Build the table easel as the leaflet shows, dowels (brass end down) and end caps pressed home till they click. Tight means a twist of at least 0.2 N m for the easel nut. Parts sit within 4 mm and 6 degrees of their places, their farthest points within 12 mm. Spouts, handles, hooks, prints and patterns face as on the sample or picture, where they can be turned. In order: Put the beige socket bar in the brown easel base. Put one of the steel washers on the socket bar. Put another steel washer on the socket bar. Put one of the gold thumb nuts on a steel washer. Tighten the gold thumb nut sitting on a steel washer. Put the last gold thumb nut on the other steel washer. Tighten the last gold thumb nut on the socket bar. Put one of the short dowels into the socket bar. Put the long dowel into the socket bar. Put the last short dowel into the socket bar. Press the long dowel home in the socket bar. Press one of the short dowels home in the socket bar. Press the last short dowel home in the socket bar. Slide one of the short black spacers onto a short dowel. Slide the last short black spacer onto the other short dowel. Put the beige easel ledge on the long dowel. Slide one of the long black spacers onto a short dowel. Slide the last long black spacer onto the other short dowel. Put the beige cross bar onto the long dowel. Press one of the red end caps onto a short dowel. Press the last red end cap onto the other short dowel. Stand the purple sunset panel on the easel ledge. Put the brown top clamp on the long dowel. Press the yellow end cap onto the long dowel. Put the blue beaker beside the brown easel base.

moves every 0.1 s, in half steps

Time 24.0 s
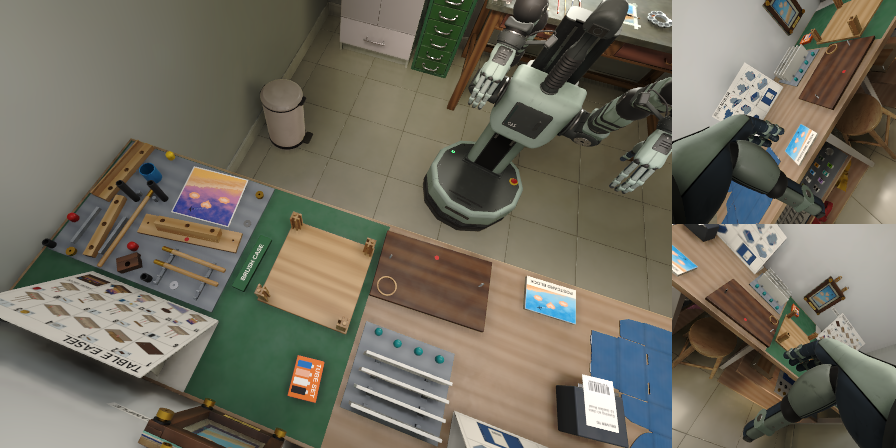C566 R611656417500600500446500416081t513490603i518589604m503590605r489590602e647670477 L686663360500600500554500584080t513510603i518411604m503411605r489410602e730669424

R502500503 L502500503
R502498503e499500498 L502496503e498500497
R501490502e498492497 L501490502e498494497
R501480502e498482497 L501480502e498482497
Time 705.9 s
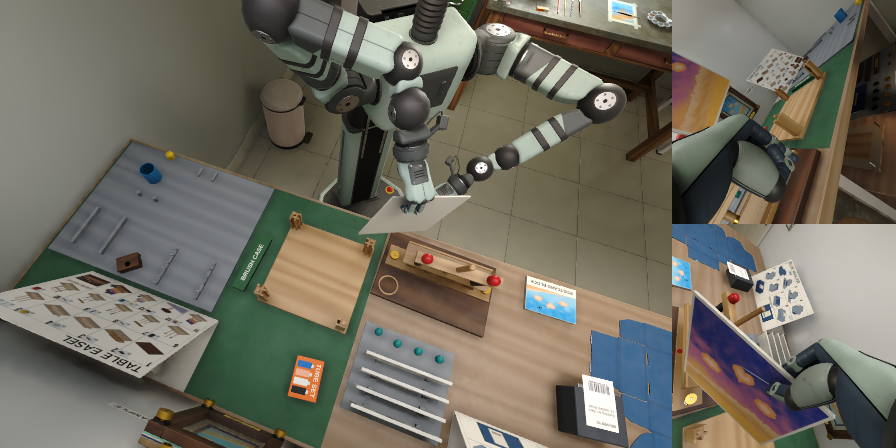C566 R551648328500600498530498405000t513531604i518542605m505541604r490540601e481580377 L576716361469594484582534545000t518463568i514460605m505463563r492466556e666638392

hold
hold
hold
hold
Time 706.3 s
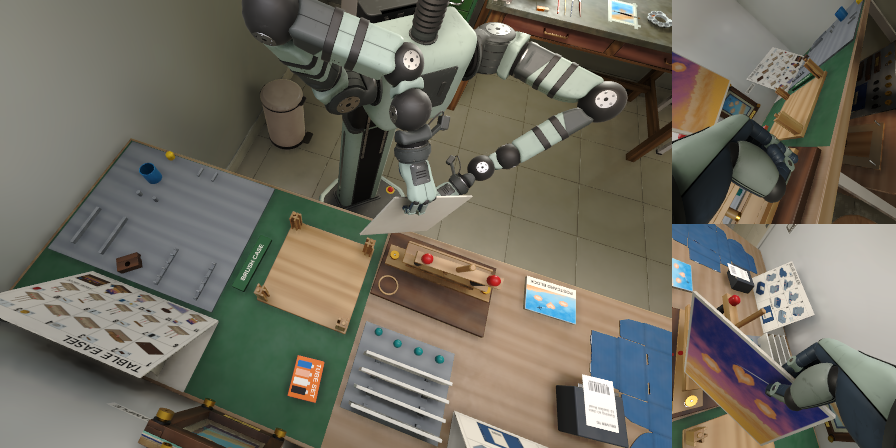C566 R550648328501600498531498405000t513531604i518542605m505541604r490540601e482580376 L576716361470594484582534545000t518463568i514460605m505463563r492466556e667638393

hold
hold
hold
hold
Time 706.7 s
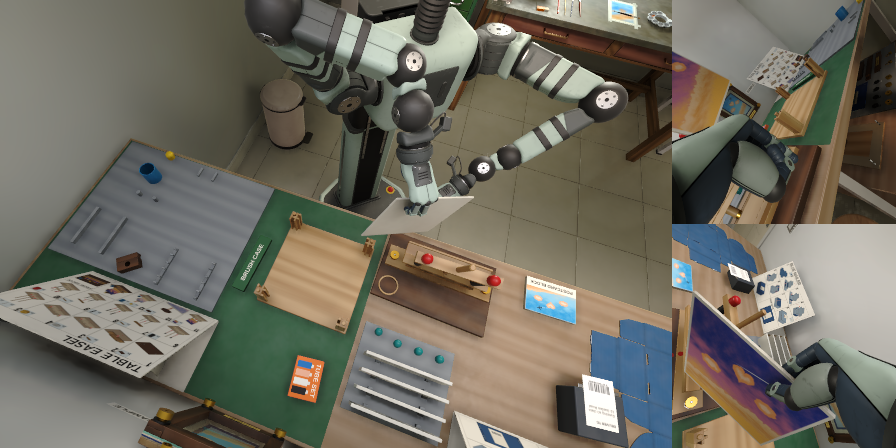C566 R551648327500600498531498405000t513531604i518542605m505541604r490540601e482580376 L576716361470594484582534545000t518463568i514460605m505463563r492466556e667638393

R499498501
R506498497501504499500 L503496500504496501500
R515500492503510494500e516502480 L507494498510492504500
R528500485507518490500e526506464 L511488494516488507500
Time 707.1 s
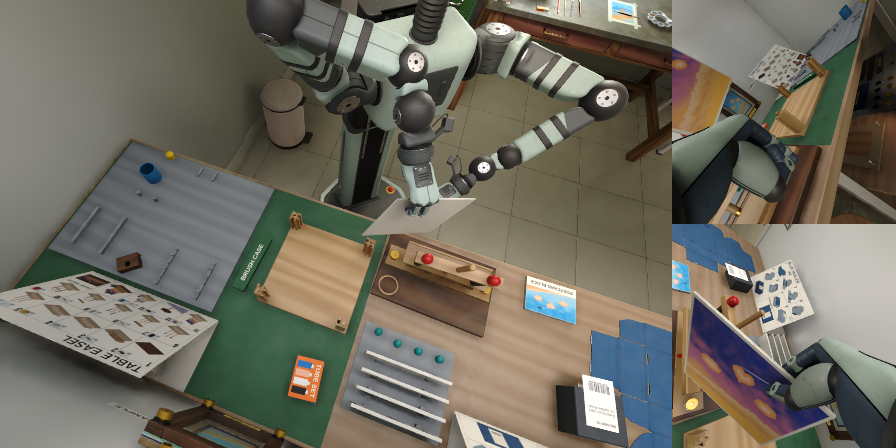C566 R552648326502600499528499404000t513531604i518542605m505541604r490540601e484580374 L576716361469594486581534549000t518463568i514460605m505463563r492466556e667637393

R538498478510526487500e537510455 L515484492521482509500
R542498473509530484500e545510455 L517480491527480512500
R543500475509532484500e548506463 L517480494530480512500
R544498473511532483500 L517480494529478510500
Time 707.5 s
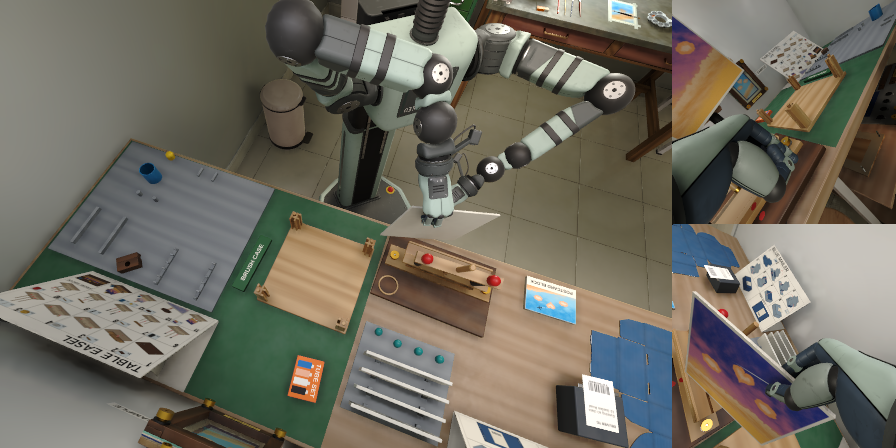C566 R560648321512599505511503401000t513531604i518542605m505541604r490540601e492581366 L579713359464593497572530563000t518463568i514460605m505463563r492466556e669633396

R544498473511532483500 L515480495529478510500
R543500475509530484500 L517480494529478510500
R542506476509528484500 L517480491527478512500
R536522479508526486500 L518482492527478512500
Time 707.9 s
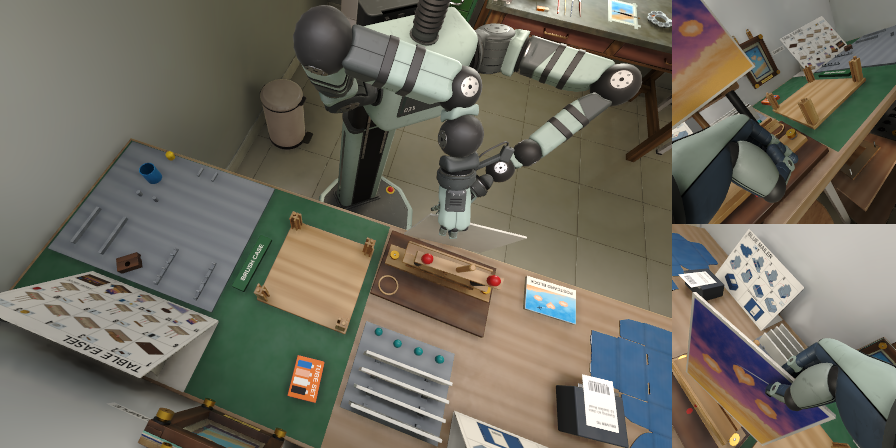C566 R570648316525597508488512401000t513531604i518542605m505541604r490540601e503582361 L583709358456589510558520579000t518463568i514460605m505463563r492466556e670630399

R529540484505520489500 L517482494529478510500
R518558490504514493500 L515482492529478510500
R510570495503508494500 L515482492529478510500
R504570498501506496500 L515482492529478510500
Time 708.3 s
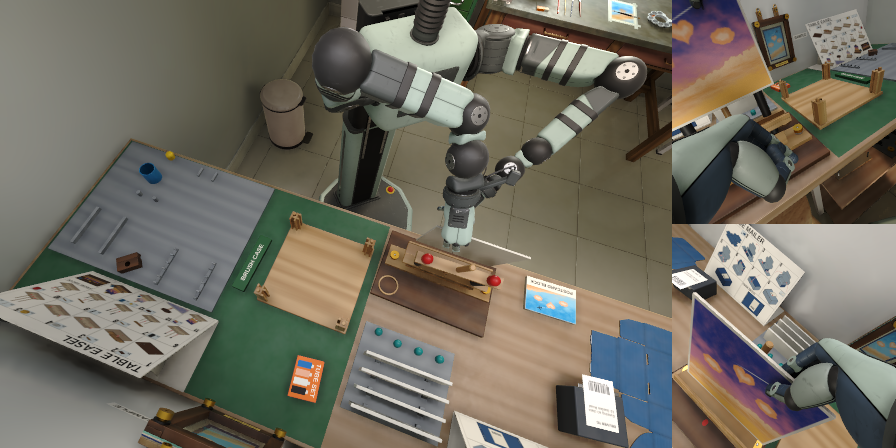C566 R577660312533594509476518404000t513531604i518542605m505541604r490540601e509586355 L587704356445581521542504591000t518463568i514460605m505463563r492466556e672627401

R504560498501504496500 L517482494530478512500
R503542500 L517480494527480512500
R501526501501502499500 L517482494527480512500
R500512503 L517482494529478510500
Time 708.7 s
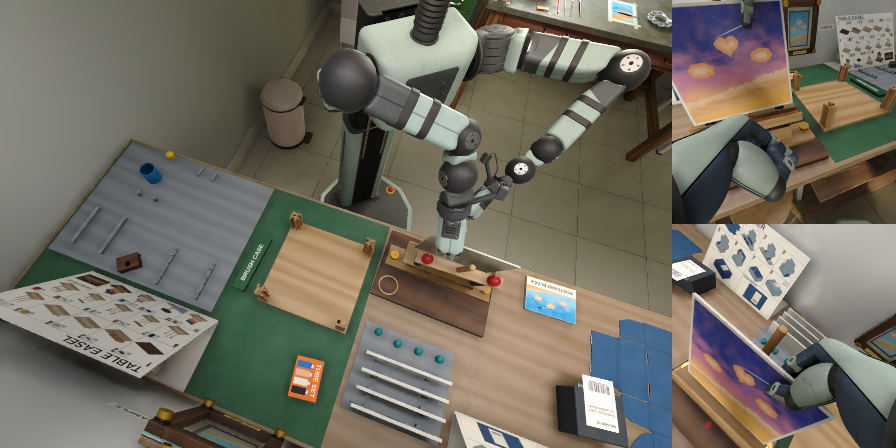C566 R577670311535593509475519405000t513531604i518542605m505541604r490540601e511590351 L590701354436572527529490595000t518463568i514460605m505463563r492466556e673625404

L517482494529478510500
L517482494529478510500
L515484495529478510500
L515482495529478510500
